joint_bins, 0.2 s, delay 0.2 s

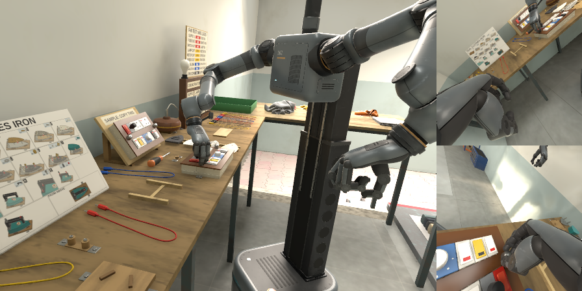R joints 51 48 -74 105 83 -45 -33, 470 -12 67, -1 -1 -100, -3 100 -1, 10, tips 18 32 123, 25 58 125, 6 58 125, -13 42 57. L joints 52 118 -91 87 164 -54 -94, 348 607 201, 0 -1 -100, -77 64 -1, 11, tips 17 -27 108, 26 -66 109, 6 -44 75, -13 -40 67. Torso joints 759. Base. Camera 818 999 463, -36 -88 -30, -93 36 6

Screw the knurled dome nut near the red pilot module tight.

91 113 146 136 37 99 226 0 128 128 128 128 128 128 128 128 128 128 128 128 128 127 128 127 128 128 128 29 128 128 128 128 128 128 128 128 128 128 128 128 128 128 128 128
